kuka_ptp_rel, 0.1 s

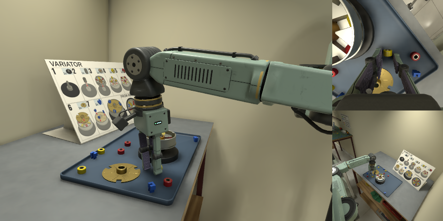R joints -99 98 84 97 -105 -98 118, 545 371 28, -6 -12 -99, -89 45 0, 25. Torso joints 619. Base. Camera 263 764 273, 53 -82 -22, -83 -55 5

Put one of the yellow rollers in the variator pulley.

PTP_REL {A1 -0.14, A2 0.23, A3 -0.33, A4 0.03, A5 -0.38, A6 -0.11, A7 -1.49}
